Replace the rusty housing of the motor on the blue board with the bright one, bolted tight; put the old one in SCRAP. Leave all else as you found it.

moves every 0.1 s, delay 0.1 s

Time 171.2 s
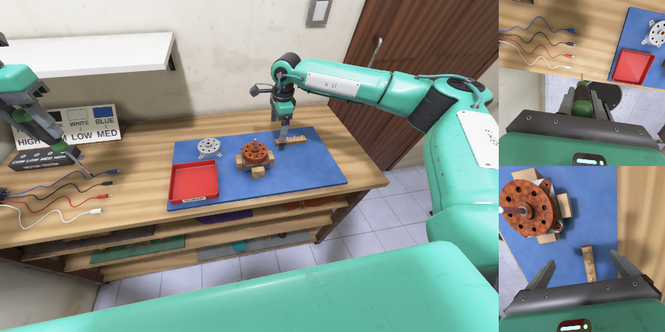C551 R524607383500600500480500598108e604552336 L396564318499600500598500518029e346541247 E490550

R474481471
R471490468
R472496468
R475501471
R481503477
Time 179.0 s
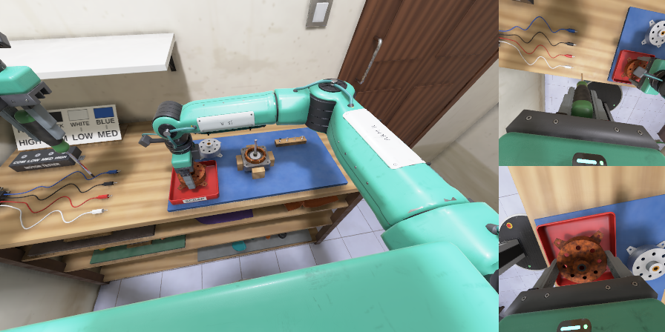C551 R453623339500600500480500598087e546561343 L397565319500600500598500518029e346541248 E490550

R501516498
R502513499
R502509499
R501504499
hold
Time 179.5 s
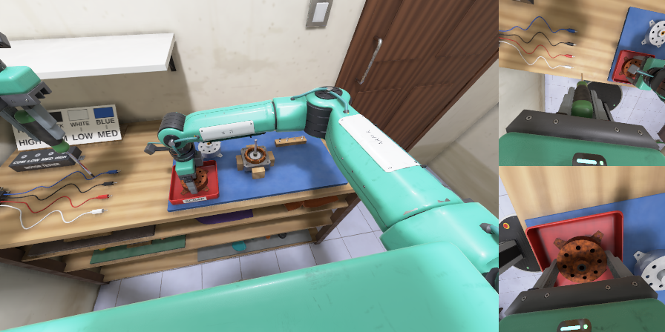C551 R454630339500600500480500598087e546564343 L397565319500600500598500518029e346541248 E490550

hold
R501499499
hold
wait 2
R501500499500500500519
hold
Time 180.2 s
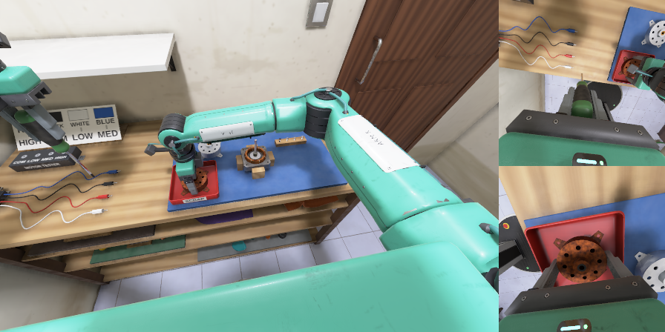C551 R453631338500600500480500598087e546564343 L397565319500600500598500518029e346541248 E490550

R501499499
hold
hold
hold
R501498500
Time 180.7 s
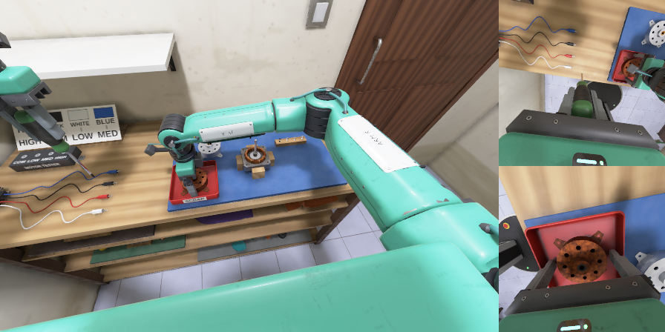C551 R453631338500600500480500598106e546564343 L397565319500600500598500518029e346541248 E490550

R501492500
R501484499
R501476499
R502473502e500482501
R503480511e502488500
